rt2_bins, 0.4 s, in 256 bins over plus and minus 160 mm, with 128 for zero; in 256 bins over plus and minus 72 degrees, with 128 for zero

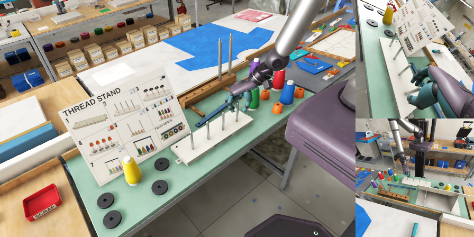R 454 29 100, 0 0 -100, 67 75 0, 30, tips 15 24 125, 24 70 126, 6 70 126, -10 40 66, -22 39 60. Base. Camera -110 528 690, 71 -29 -64, -46 -88 -11

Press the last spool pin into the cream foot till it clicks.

0 115 136 110 128 128 128 174 128 128 128 128 128 128 128 128 128 128 128 128 128 128 128 128 128 128
